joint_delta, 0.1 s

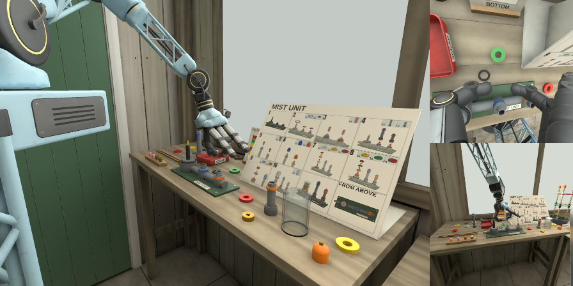R joints -23 56 -50 121 60 27 62, 567 -246 76, -4 -29 -96, -63 -73 25, 34, tips 0 -30 158, 30 122 159, 0 28 160, -30 125 157. Torso joints 545. Camera -216 -460 312, 93 28 -23, 28 -96 -1

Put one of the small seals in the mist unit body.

R525516536491525471481499t500501500i500504496m500500500r500500500
